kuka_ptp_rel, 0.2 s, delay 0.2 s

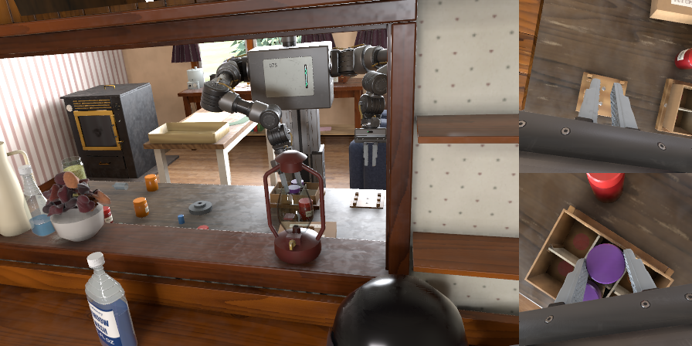R joints 86 1 -111 93 -54 -23 -42, 520 59 70, 31 26 -92, 65 -76 0, 48. L joints 107 54 -121 122 -57 -23 -32, 526 345 170, 43 -3 -90, -7 -100 0, 16. Torso joints 871. Camera 2031 355 753, -89 -25 -37, -23 97 -10

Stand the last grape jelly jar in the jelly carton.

R: PTP_REL {A1 -0.07, A2 -0.03, A3 -0.02, A4 0.09, A5 -0.01, A6 -0.12, A7 0.10}
R: GRIP(58.4)
